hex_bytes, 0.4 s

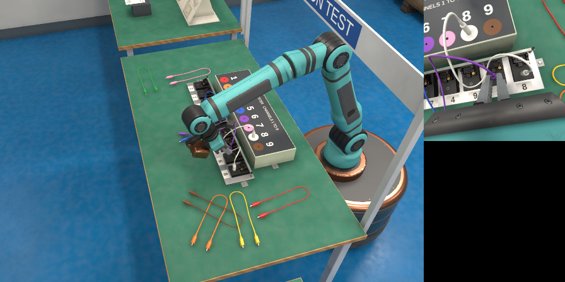R 59 1093 1000, 51 85 15, 28 0 -96, 11. Base. Camera 1962, 0 72 69, 100 0 0

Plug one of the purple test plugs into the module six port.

7997FE841800800800FFE800800800
